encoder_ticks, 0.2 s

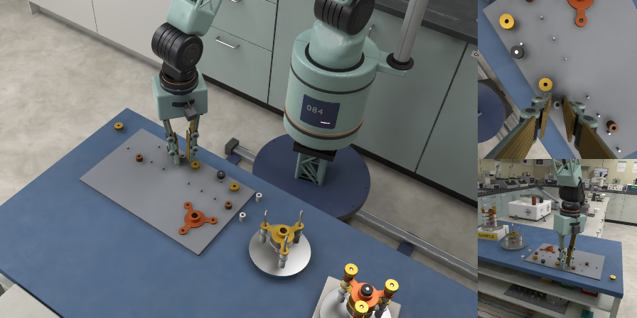R joints 23 31 114 0 36 -60, 653 -269 897, 0 0 -100, 59 -81 0, 24. Torso joints 27. Base. Camera 1555 172 1939, -65 -21 -73, -34 94 4
2314,2395,3344,2049,2452,1370,24,27,0,0,2048

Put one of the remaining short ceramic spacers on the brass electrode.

2314,2395,3344,2049,2453,1365,0,27,0,0,2048
